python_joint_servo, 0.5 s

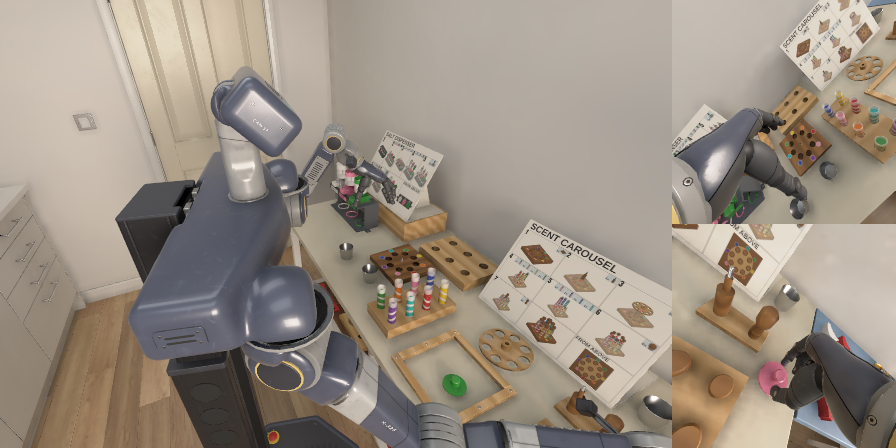R joints 18 51 -1 40 22 -61 -38, 683 -325 37, -1 0 -100, 97 26 -1, 21, tips 15 21 125, 15 72 126, 6 43 74, -10 41 66, -21 39 59. L joints -95 -67 142 122 77 -111 16, 352 367 325, 0 0 -100, -100 0 0, 96, tips 15 12 123, 21 -106 124, 4 -106 125, -13 -107 122, -28 -104 102. Torso joints 601. Base. Camera 113 -538 803, 11 85 -51, 99 -15 -4
right.servo_j([0.316, 0.895, -0.020, 0.702, 0.389, -1.065, -0.659])
right.gripper.move(0.021)
right.move_thumb(0.015, 0.021, 0.125)
right.move_index(0.015, 0.072, 0.126)
right.move_middle(0.006, 0.043, 0.074)
right.move_ring(-0.010, 0.041, 0.066)
right.move_little(-0.021, 0.039, 0.059)
left.servo_j([-1.664, -1.161, 2.474, 2.122, 1.338, -1.931, 0.285])
left.gripper.move(0.096)
left.move_thumb(0.015, 0.012, 0.123)
left.move_index(0.021, -0.106, 0.124)
left.move_middle(0.004, -0.106, 0.125)
left.move_ring(-0.013, -0.107, 0.122)
left.move_little(-0.028, -0.104, 0.102)
torso.move(0.601)
base.move(0.000, 0.000, 0.000)

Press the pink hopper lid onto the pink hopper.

right.servo_j([0.316, 0.891, -0.017, 0.672, 0.396, -1.032, -0.677])
right.gripper.move(0.019)
right.move_thumb(0.015, 0.024, 0.125)
right.move_index(0.015, 0.069, 0.126)
right.move_ring(-0.010, 0.041, 0.067)
right.move_little(-0.022, 0.039, 0.058)
